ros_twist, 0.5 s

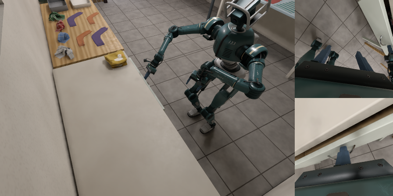R 646 -240 811, 63 10 -77, -14 -96 -24, 0. L 429 112 944, 13 -21 -97, 51 -82 25, 78. Base. Camera 1133 765 1879, -29 -57 -77, -90 44 1

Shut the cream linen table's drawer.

right_twist: {linear: {x: 0.021, y: 0.000, z: 0.000}, angular: {x: 0.00, y: -0.01, z: 0.00}}
right_gripper: {position: 0.000}
left_twist: {linear: {x: 0.000, y: 0.000, z: 0.000}, angular: {x: 0.00, y: 0.00, z: 0.00}}
left_gripper: {position: 0.078}
cmd_vel: {linear: {x: 0.000, y: 0.000}, angular: {z: 0.000}}
